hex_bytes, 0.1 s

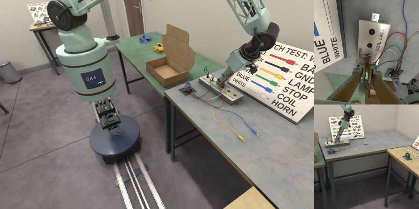R 350 544 792, -22 89 41, -88 0 -47, 8. Base. Camera 613, -4 67 75, 100 6 0

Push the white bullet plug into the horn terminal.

80280180A800800800E46800800800
